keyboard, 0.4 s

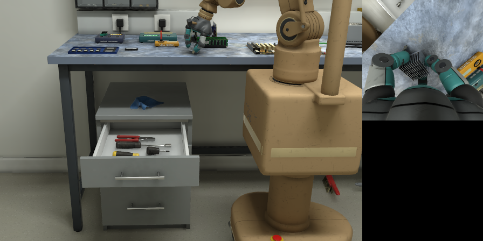R 53 304 1746, -37 93 3, -40 -19 90, 39, tips 0 -38 119, 14 8 121, -32 18 118. Camera 709, 0 35 94, 100 -1 0

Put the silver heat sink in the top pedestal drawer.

> r12 x16 index -1 -1 0
